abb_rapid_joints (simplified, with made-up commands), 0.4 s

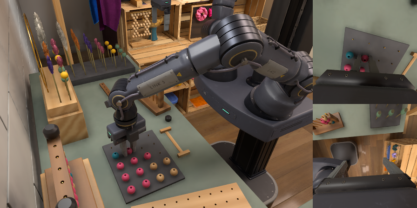R joints 15 -19 -13 116 -23 74 -23, 230 -402 252, 0 0 -100, 0 -100 0, 110. L joints -9 63 10 69 -34 58 -47, 580 64 24, 0 0 -100, -99 -17 0, 21. Torso joints 480. Base. Camera 737 580 612, -36 -72 -60, -90 44 1
T_ROB_R: MoveAbsJ [15.4,-19.5,-12.9,116.3,-22.8,73.8,-23.3], v10, fine, tool0;
T_ROB_R: g_MoveTo 110.0;
T_ROB_L: MoveAbsJ [-8.6,62.7,9.6,69.1,-33.5,58.3,-46.5], v10, fine, tool0;
T_ROB_L: g_MoveTo 21.5;
Set_torso [480.3];
Set_base [0.0,0.0,0.0];

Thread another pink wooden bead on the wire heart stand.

T_ROB_L: MoveAbsJ [-11.3,57.9,12.1,71.0,-33.4,62.9,-43.5], v150, fine, tool0;
T_ROB_L: g_MoveTo 14.5;
